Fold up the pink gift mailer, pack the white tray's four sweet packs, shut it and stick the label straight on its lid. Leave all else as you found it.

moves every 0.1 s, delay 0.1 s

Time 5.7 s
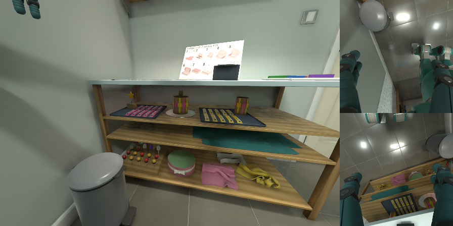C516 R519464299500600500413500550126t500425646i512574647m488574647e582439277 L435465320500600500587500450126t500575645i512426647m488426647e376442291 E530517

hold
R500498500 L500498500
R500492499e499491498 L500492499e500494500
R499484499e499483496 L499485499e499487500
R499478499501500500500e498477495 L499478499e499480500
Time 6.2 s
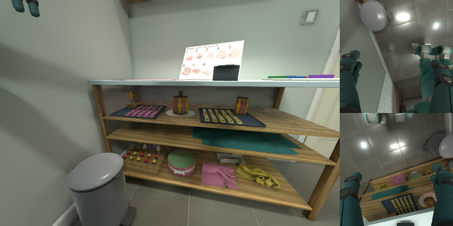C517 R519463298500600500413500550126t500425646i512574647m488574647e581438276 L435464320500600500587500450126t500575645i512426647m488426647e376442291 E530517

R500474500e497476495 L500474500501500500500e501477500
R500476500e497478496 L501476500e501478499
R500480500e498480497 L500480500500500500500e500480499
R500481500e499480497 L500480500e500480500
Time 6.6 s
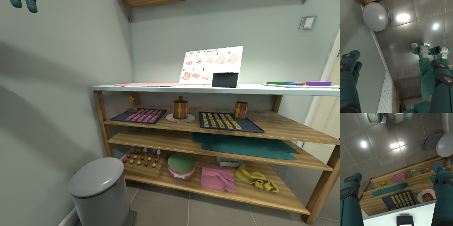C516 R519461298500600501413500550126t500425646i512574647m488574647e580437274 L434462320500600501587500450126t500575645i512426647m488426647e376441291 E530517

R500478500e498478496 L500478500e500478499
R500479500e498478496 L500479500e500479499
R500479500e498479497 L500480500e500480499
R500480501e498480497 L500480500e500480500
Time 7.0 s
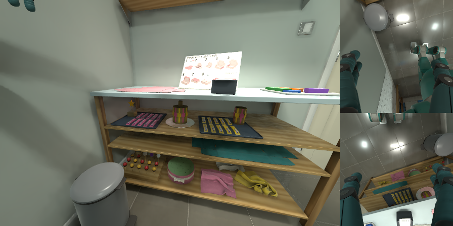C516 R519460297500600501413500550126t500425646i512574647m488574647e579437272 L434462319500600500587500450126t500575645i512426647m488426647e376440290 E530517

R500479501e498479497 L500479501e500479500
R500480500e499479496 L500480501e500479500
R501486500e500483497 L501485501e499481500
R501493501e501490498 L501492501e499487499
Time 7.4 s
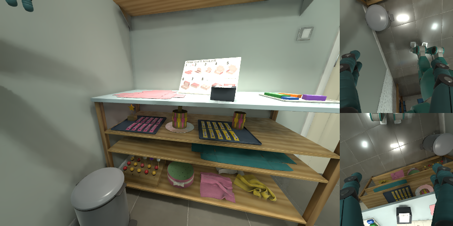C516 R518462297500600501413500550126t500425646i512574647m488574647e578438269 L434463319500600500587500450126t500575645i512426647m488426647e375441289 E530517

R500499501499500500500 L501498501499500500500
hold
R500499500
L499499499
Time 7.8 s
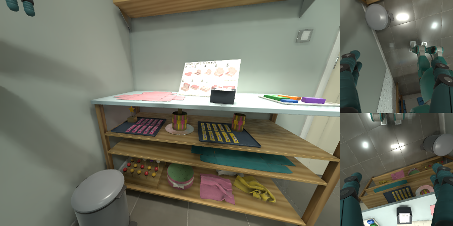C516 R518463297500600500413501550126t500425646i512574647m488574647e578438269 L434464319500600499587500450126t500575645i512426647m488426647e375441289 E530517

hold
E492495
E471484
E448470
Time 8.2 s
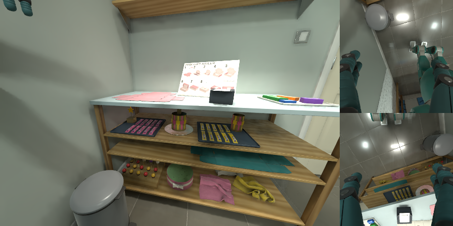C515 R516463297500600500412501547126t500425646i512574647m488574647e577439272 L431464316500600499588500453126t500575645i512426647m488426647e373441284 E528516

E437464
E449471
hold
hold
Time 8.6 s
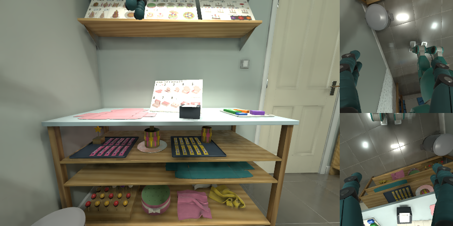C508 R500466300501600500404501526126t500425646i512574647m488574647e565441289 L413467299500600500597500474126t500575645i512426647m488426647e364444255 E515508

hold
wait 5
L500500501
L500501501
L500502502500500499500
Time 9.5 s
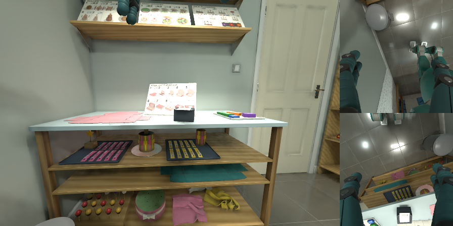C508 R499466300501600500403501525126t500425646i512574647m488574647e565441290 L412467298500600500597500475126t500575645i512426647m488426647e364444254 E514508

L500502502e499502500
L500503503500499498500e499505503
L500504504e498505501
L500505504501499498500e499505501
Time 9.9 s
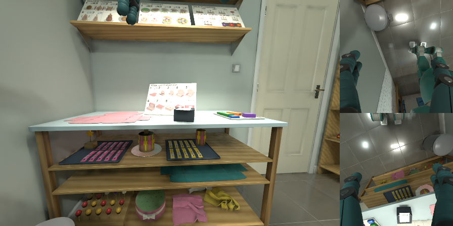C508 R499466300500600500403500525126t500425646i512574647m488574647e565441290 L412468299502600499597498476126t500575645i512426647m488426647e363445254 E514508

L500505505500499498500e498506501
L500505506500499497500e499506503
L500506506500499497500e499506502
L501507507500499497500e498507502
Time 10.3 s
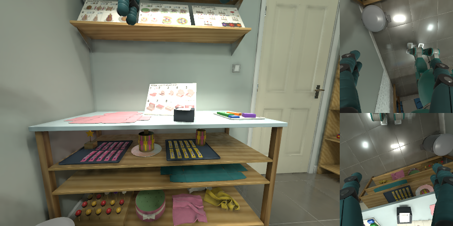C508 R499466300500600500403500525126t500425646i512574647m488574647e565442290 L412471302506600500597494477126t500575645i512426647m488426647e363448255 E514508

L501508508500498497500e499506503
L501508509500498497500e499506503
L501509509500499497500e499508504
L502510510501499496500e499510505
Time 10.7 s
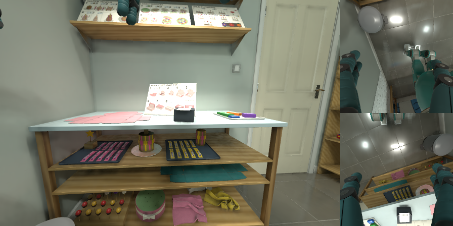C508 R499466300500600500403500525126t500425646i512574647m488574647e565442290 L413474305511599500597489480126t500575645i512426647m488426647e362451256 E514508

L502510511500499496500e499510506
L502510511500499497500e499510506
L503511512500499497500e499510506
L503512513500498496500e500508506
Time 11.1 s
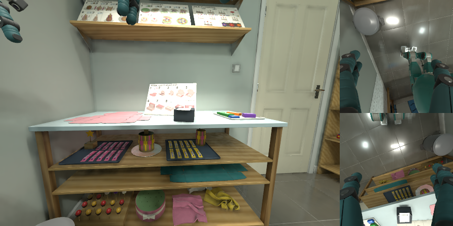C508 R499466300501600500403500525126t500425646i512574647m488574647e565441290 L414479310516599500597484481126t500575645i512426647m488426647e362455259 E514508

L504512513500499496500e500508506
L504512513501499497500e501509508
L505512514501499497500e501510509
L505512515500499497500e502507510
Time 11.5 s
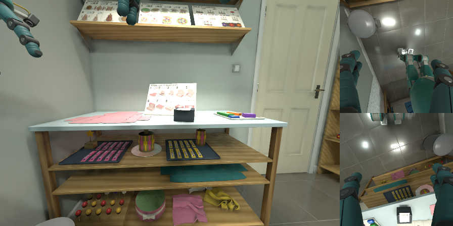C508 R499466300501600500403501525126t500425646i512574647m488574647e565441290 L416484316521598500596479483126t500575645i512426647m488426647e362459262 E514508

L505512516500499497500e502507510
L506513516e502507510
L507513516501499498500e503507511
L507512517501499498500e503505510
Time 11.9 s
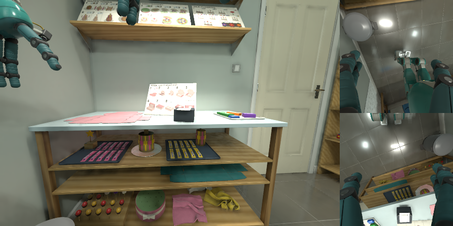C508 R499466300501600500403501525126t500425646i512574647m488574647e565442290 L418489322524597500596476484126t500575645i512426647m488426647e364462267 E514508

L506512517501499498500e504506512
L506512517501499499500e503505510
L506512517501498499500e504504511
L506511517e504504511
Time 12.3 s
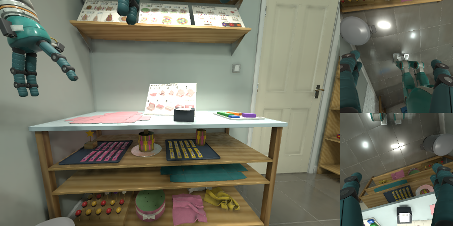C508 R499466300501600500403501525126t500425646i512574647m488574647e565441290 L421494330527596502595474485126t500575645i512426647m488426647e365463272 E514508

L506511517502499500500e505503512
L506510517e505501511
L505510516502499500500e505502511
L504509517502498501500e505499510
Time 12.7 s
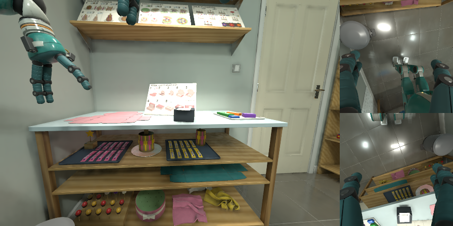C508 R499466300501600500403501525126t500425646i512574647m488574647e565441290 L423498336527596503596474486126t500575645i512426647m488426647e367463275 E514508

L503509517e505497509
L503508516502499501500
L502507516503498501500e505499509
L501506516503498502500e505496508
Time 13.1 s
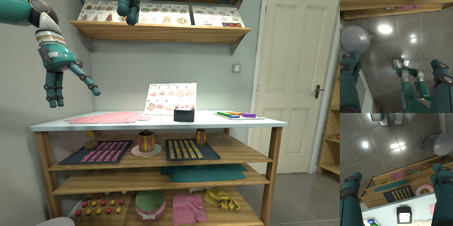C508 R499466300501600500403501525126t500425646i512574647m488574647e565441290 L425502344525597507596476487126t500575645i512426647m488426647e370463280 E514508

L500506515502498502500e505494507
L499505515502498502500e505494507
L498505514503498502500e504494505
L497504514503498502500e503493503
